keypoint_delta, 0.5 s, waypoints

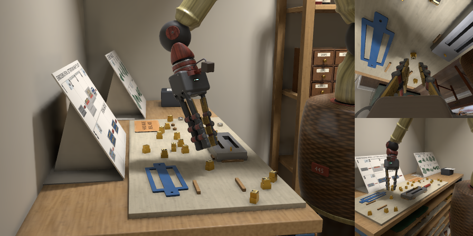R 72 268 926, 28 91 -30, 74 0 68, 26. Base. Camera 1197, 0 22 97, 100 1 0

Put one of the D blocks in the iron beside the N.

R541498451434521572433521573 B500500500
